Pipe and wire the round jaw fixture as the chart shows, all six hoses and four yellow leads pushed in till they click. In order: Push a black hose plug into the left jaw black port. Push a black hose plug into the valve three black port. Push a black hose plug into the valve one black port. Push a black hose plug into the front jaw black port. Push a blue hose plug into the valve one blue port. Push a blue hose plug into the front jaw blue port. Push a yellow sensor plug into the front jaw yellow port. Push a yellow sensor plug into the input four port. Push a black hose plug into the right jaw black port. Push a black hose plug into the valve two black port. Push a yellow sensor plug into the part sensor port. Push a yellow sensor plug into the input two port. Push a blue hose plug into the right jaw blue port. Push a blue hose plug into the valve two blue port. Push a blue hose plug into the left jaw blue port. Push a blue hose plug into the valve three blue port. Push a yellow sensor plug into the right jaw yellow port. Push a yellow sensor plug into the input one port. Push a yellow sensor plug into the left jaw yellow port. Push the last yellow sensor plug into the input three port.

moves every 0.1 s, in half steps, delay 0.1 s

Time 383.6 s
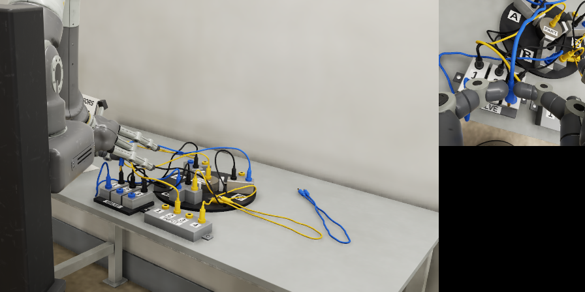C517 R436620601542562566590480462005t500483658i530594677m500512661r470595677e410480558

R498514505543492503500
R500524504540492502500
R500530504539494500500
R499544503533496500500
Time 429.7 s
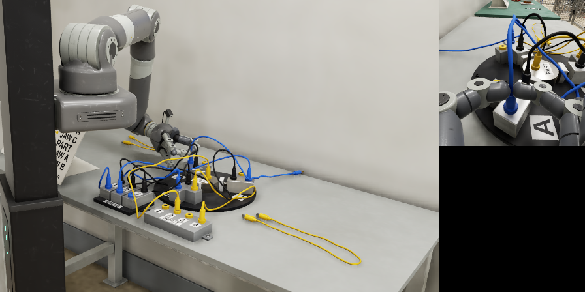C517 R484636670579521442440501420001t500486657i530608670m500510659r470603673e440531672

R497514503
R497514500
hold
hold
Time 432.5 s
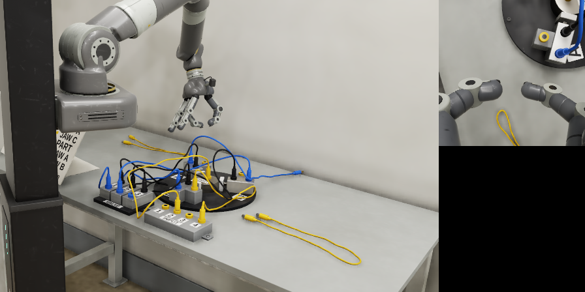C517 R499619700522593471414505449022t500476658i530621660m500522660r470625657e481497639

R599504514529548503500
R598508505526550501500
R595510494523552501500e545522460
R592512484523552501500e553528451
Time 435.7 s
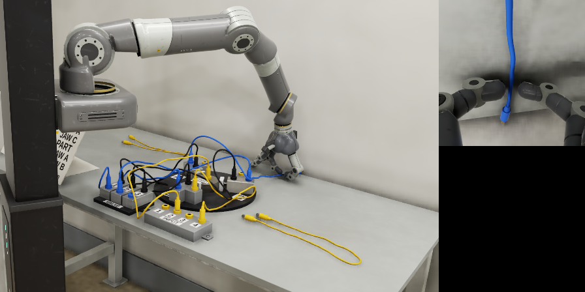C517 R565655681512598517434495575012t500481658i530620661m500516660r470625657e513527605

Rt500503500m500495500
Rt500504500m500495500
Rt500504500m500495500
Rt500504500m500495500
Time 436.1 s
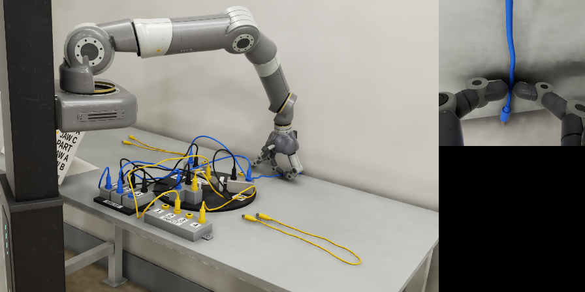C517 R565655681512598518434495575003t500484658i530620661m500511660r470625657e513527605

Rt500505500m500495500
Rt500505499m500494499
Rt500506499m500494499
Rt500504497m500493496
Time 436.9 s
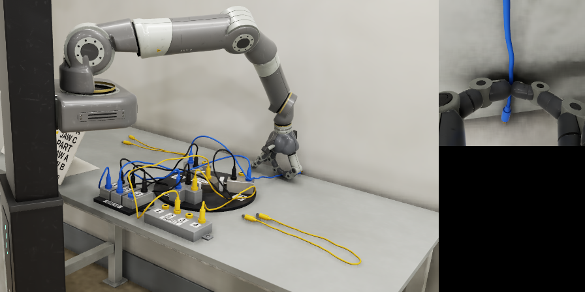C517 R565655681512598517434495575000t500488659i530615666m500507661r470619662e513527605

Ri500495503r500492506
Ri500496503r500492505
Rt500515489i500492505m500476483r500492505
Rt500515490i500492505m500477484r500492505
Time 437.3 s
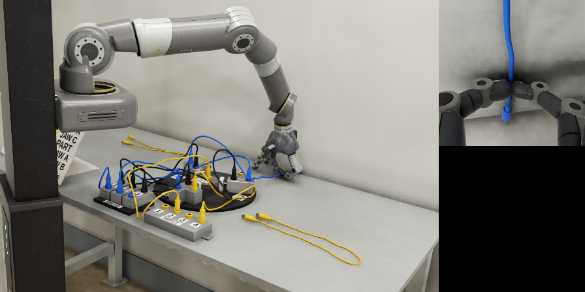C517 R565655681512598518434494575000t500488659i530611668m500507661r470609669e513527605

R500498497500502500500t500512492i500494504m500481488r500492505
R498492480502510501500i500493504m500480487r500492505
R500484463504518501500t500514490m500477484r500492504
R513484448504526501500t500516489m500475482
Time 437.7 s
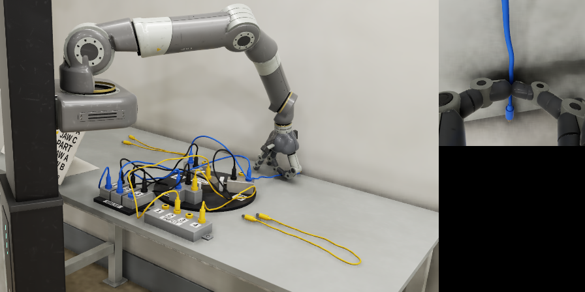C517 R565653677512597519440492580000t500488659i530604673m500507661r470599674e513523602

R530490441503532500500t500518488i500497502m500473480
R542498439500534500500t500518487i500496502m500472479r500497501
R546500437500536500500i500497501
R546498434498538499500i500499500
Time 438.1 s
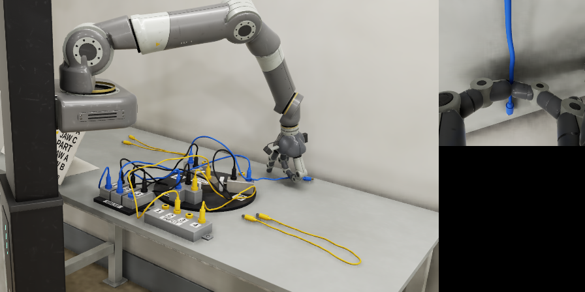C517 R573652663517597516463491592000t500488659i530599675m500507661r470595676e513518597

R544498433500538497500i500498501
R539502436500538497500i500496501
R533504434497538497500i500496501
R528502434497538497500i500497501
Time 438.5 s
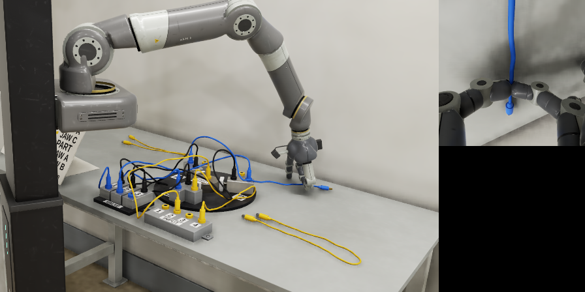C517 R582653648522597510492492599000t500488659i530596676m500507661r470594676e512516596

R523504436496538499500
R520506440496536499500
R519508448496528499500
R514514456496518499500t500519486
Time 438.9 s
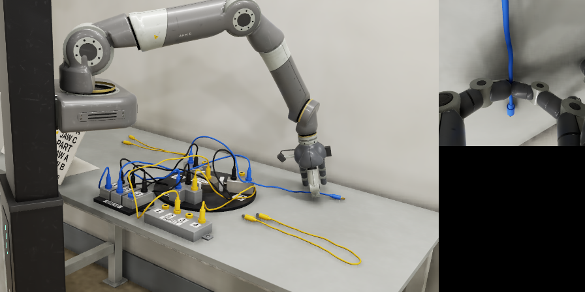C517 R586653635525597502518494598000t500488659i530598675m500507661r470594676e512515597

R509522465
R504520477
Ri500491504
Ri500492505
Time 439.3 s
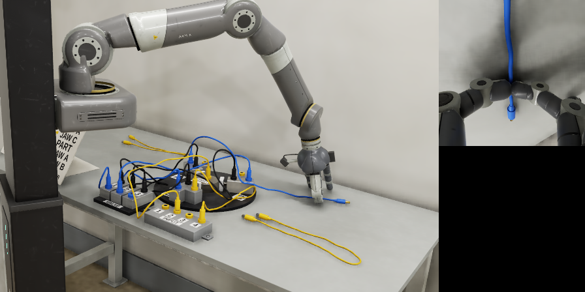C517 R588655631525597502520492598000t500488659i530607670m500507661r470594676e513516595

Ri500492505
Ri500494503r500501500
Rt500512490i500498501m500481485r500508496
R500510497494502500500t500499496i500506496m500499495r500519489
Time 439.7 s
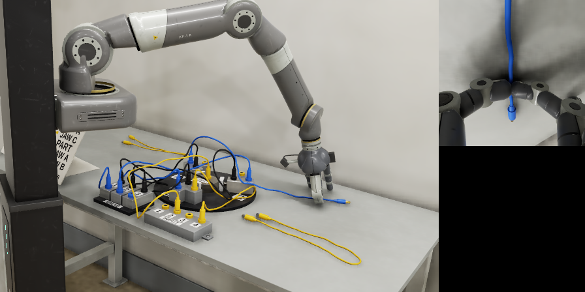C517 R587655631525597502521492598000t500488659i530609669m500507661r470596676e513516595

Rt500490498i500512492m500513498r500521487
R500506500t500488500i500514490m500515500r500520487
Rt500489500i500510492m500515501r500515489
Rt500493501i500507494m500506501
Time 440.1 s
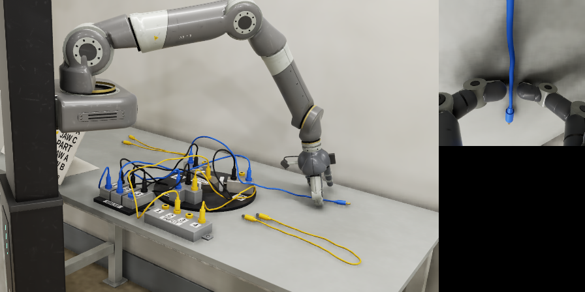C517 R588656630525597501521494597019t500478657i530623658m500521660r470621660e513517596

Ri500502498
hold
Rt500498501m500499500
hold
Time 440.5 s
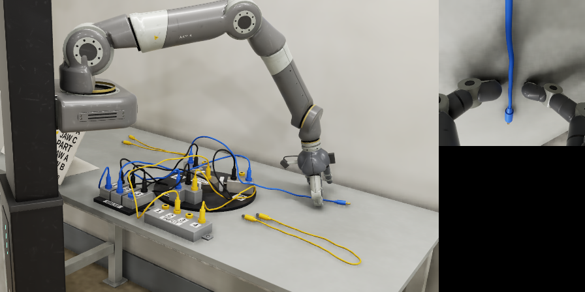C517 R587656630525597500521495598024t500475657i530625657m500522660r470625657e513517596

Rt500499501
Rt500500501
R500496500
R500474500
R503448500t500501500
R511424499501500496500
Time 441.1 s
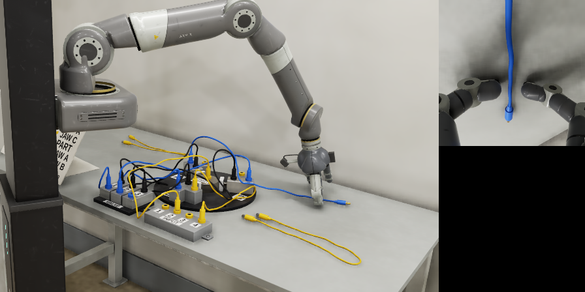C517 R588652630525597500521495598024t500475658i530625656m500522660r470625657e511512595

R525416495499500492500
R552436489495502490500t500501500
R568472485492504493500
R552516489494504498500i500499500
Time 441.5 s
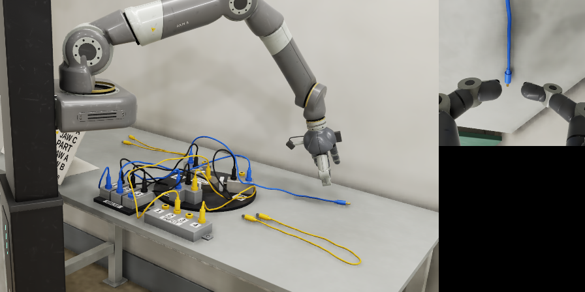C517 R596637629531595498522495597023t500475658i530625656m500522660r470625657e510508595

R522542495
R503532500498500499500
R499510502i500501500
hold
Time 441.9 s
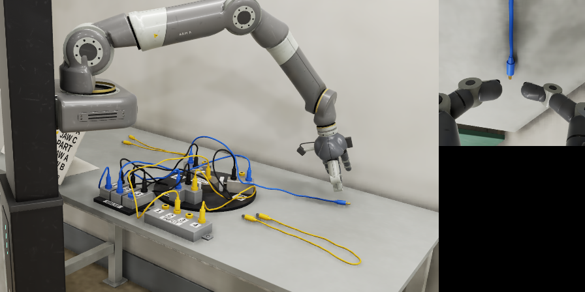C517 R601643628531595495523497597023t500476658i530624657m500522660r470625657e512514596

hold
R500522500
R498544499500498500500
R498554499
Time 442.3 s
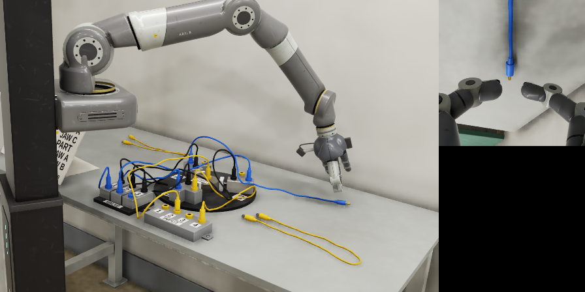C517 R601646628531595495523497597023t500476658i530625657m500522660r470625657e513517597

R501550498
R498538499
R497526500
R502510501
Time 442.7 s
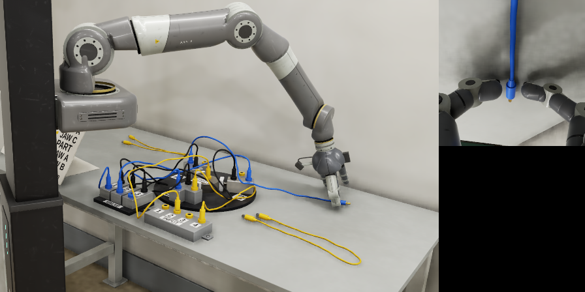C517 R600656627531595495522498597023t500476658i530625657m500522660r470625657e514524598

Ri500499501
hold
Rt500503500i500499500m500496500
Rt500504500m500495500
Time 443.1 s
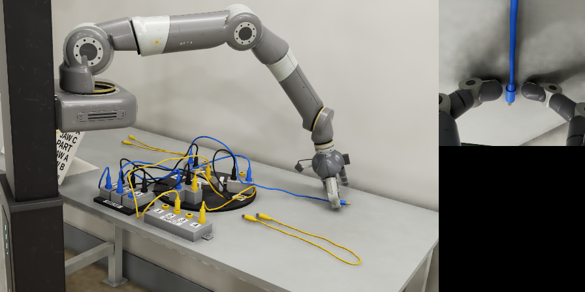C517 R601656627531595496522497597021t500477657i530625657m500521660r470625657e514524598

hold
Rt500504500i500501499m500495500
Rm500495500
Rt500503500m500495500
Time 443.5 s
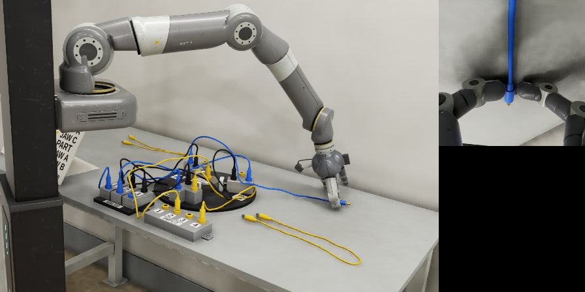C517 R601656628531595497522496597011t500481657i530623658m500515660r470625657e514524597

Rt500503500m500495500
Rt500500501m500499500
Rt500501499i500499500m500496498r500499501
R498506499i500499501m500496497r500497502
Rt500503498i500498502m500495497r500497503
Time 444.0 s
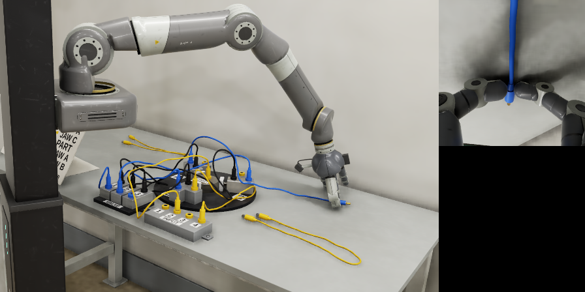C517 R601656628531595497522496597007t500482658i530623658m500512660r470624657e514524598

Rt500503499
Ri500497502m500495498r500495504
R498504499t500504499i500496503m500494498r500497503
R498496499m500493497r500497502e500496500
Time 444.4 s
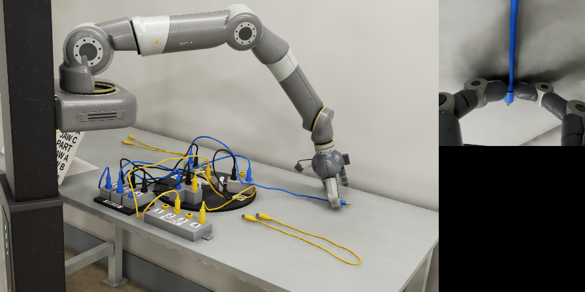C517 R601656628531595497522496597006t500482657i530624658m500512660r470620661e514524598

R498482499t500505498i500493506m500492496r500497502e500480500
R500464497t500506497i500492506m500491495e500464503
R500450500i500492506r500495504e499452504
R498444499t500507497i500493505m500490495r500492505e497446500
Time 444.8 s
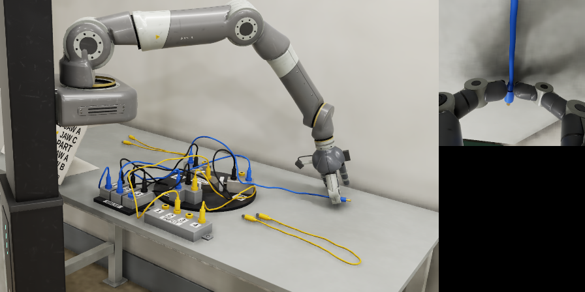C517 R601651627531595496522497597006t500482658i530616664m500512660r470616664e514517597

R500450500i500492505m500489494r500492505e498452499
R500454500t500508496i500492505m500488494r500492505e500456500
R500458500i500492505m500487493r500492505e500458500
R500460500t500509495i500492505m500486492r500492505e500460500
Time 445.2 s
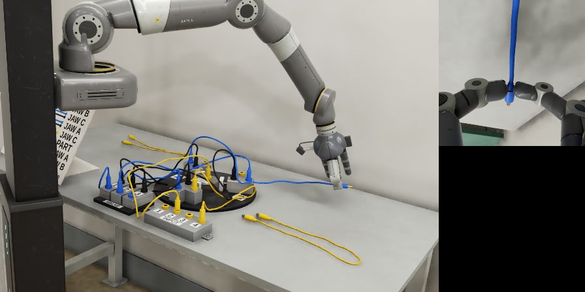C517 R600640627531595495522497597006t500483658i530607670m500512660r470607670e514506597

R500462500i500492505r500492504e500462500
R500468500i500493504r500494503e502466501
R500482500
Rr500496502
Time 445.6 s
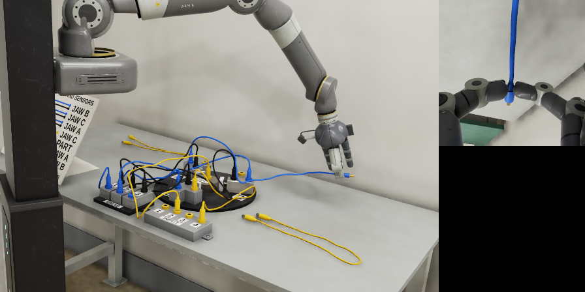C517 R600632627531595496522497597006t500483658i530598675m500512660r470598675e514500597

hold
hold
hold
hold
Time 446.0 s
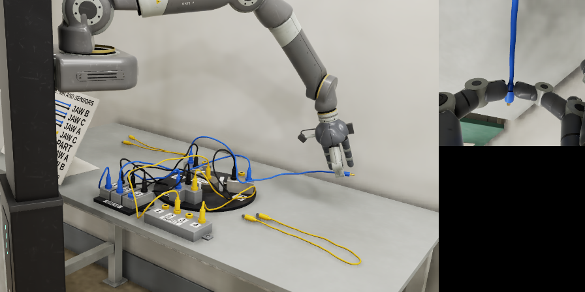C517 R600632627531595495522497597006t500483658i530597676m500512660r470595676e514500597

R500500503 B500500499
R499500504 B500500498
R499500507500498500500 B499500495
R499500507 B499500493
R498498512 B499500491
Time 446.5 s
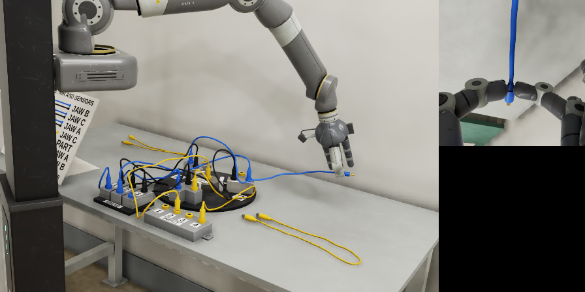C517 R601632627531595495522497597006t500483658i530597676m500512660r470595676e514500597

R497498519500498500500 B498500489
R495500525500496500500 B498500486
R495500529500496500500 B498500485
R496500535500494500500 B498500484
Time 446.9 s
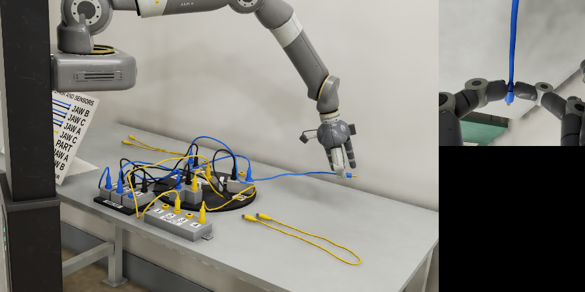C517 R602632624531595495524497597006t500483658i530597676m500512660r470595676e514501595

R494500541500494500500 B498500482
R492498544500494500500 B497500480
R492498549501494498500 B497500479
R492500550501492498500 B497500479
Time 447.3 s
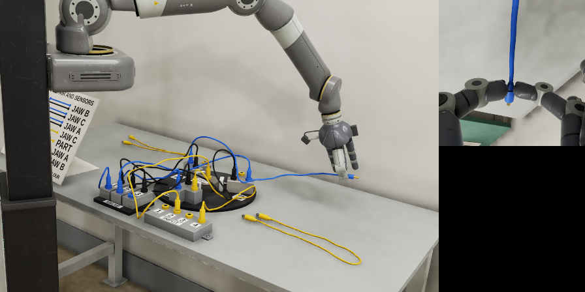C517 R602632621531595494525498597006t500483658i530597676m500512660r470595676e513502592

R491500556500492500500 B497500478
R490500558500492500500 B497500477
R490498560500492500500 B497500476
R490500559500492500500 B496500477
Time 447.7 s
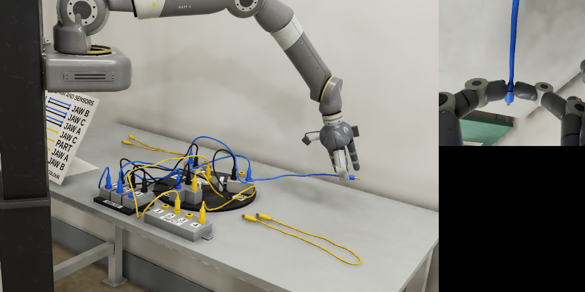C517 R603632620531595494526497597006t500483658i530597676m500512660r470595676e513503590

R487500562500490500500 B496500477
R487500564500490500500 B497500477
R489498562500492500500 B497500477
R490500560500492500500 B497500478
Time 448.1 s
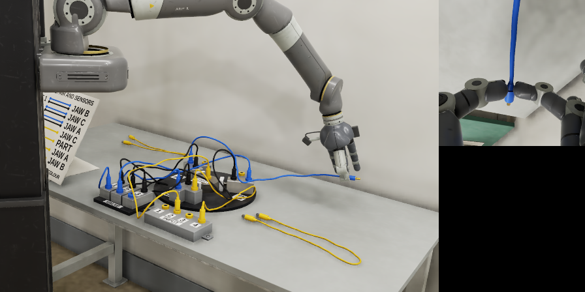C517 R603632619531595494526497596006t500483658i530597676m500512660r470595676e512505589

R488500561500490500500 B497500479
R489498561500492500500 B497500480
R490500557501492498500 B497500482
R490500554500492500500 B498500483
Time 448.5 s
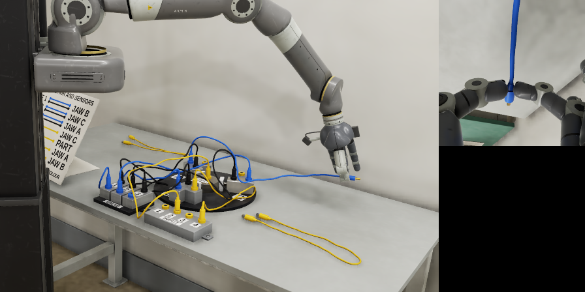C517 R603632619531595494526497596006t500483658i530597676m500512660r470595676e511506589

R490500550500492500500 B498500485
R492500546500494500500 B498500487
R490500541500494500500 B498500489
R493498536 B499500490
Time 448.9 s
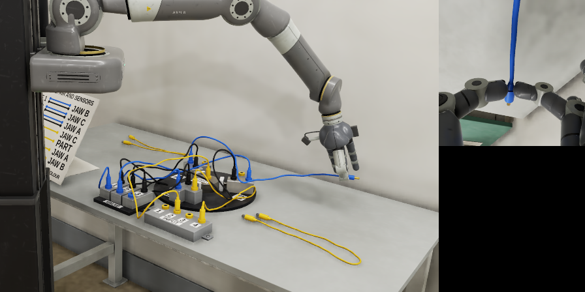C517 R602632621531595494525498597006t500483658i530597676m500512660r470595676e510507589

R493500531502496501500 B499500492
R495500526502496501500 B499500495
R495500521500496500500 B500500497
R494498517
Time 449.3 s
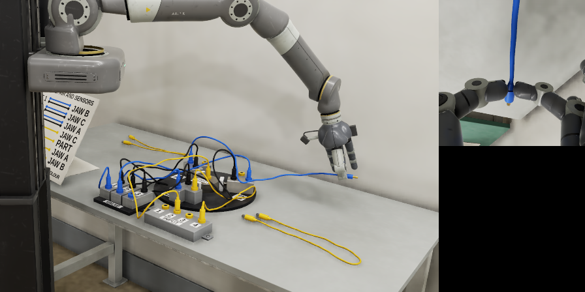C517 R602632623531595495524497597006t500483658i530597676m500512660r470595676e510508590

R495500513500498500500
R497500509
R499498504
R499498502
